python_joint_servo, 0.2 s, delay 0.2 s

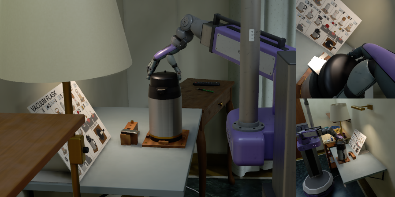R joints -39 101 40 25 -73 -42, 447 436 264, -1 0 -100, 17 99 0, 93, tips 16 -15 120, 21 105 118, 4 105 123, -12 102 119, -28 98 100. Torso joints 706. Base. Camera -1295 340 694, 96 9 -28, 8 -100 -4
arm.servo_j([-0.685, 1.763, 0.040, 0.430, -1.282, -0.738])
arm.gripper.move(0.093)
arm.move_thumb(0.016, -0.015, 0.120)
arm.move_index(0.021, 0.105, 0.118)
arm.move_middle(0.004, 0.105, 0.123)
arm.move_ring(-0.012, 0.102, 0.119)
arm.move_little(-0.028, 0.098, 0.100)
torso.move(0.706)
base.move(0.000, 0.000, 0.000)

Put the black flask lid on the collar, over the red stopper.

arm.servo_j([-0.675, 1.759, 0.043, 0.462, -1.301, -0.787])
arm.gripper.move(0.091)
arm.move_thumb(0.011, -0.004, 0.121)
arm.move_index(0.021, 0.094, 0.121)
arm.move_middle(0.005, 0.099, 0.124)
arm.move_ring(-0.010, 0.097, 0.120)
arm.move_little(-0.028, 0.098, 0.101)
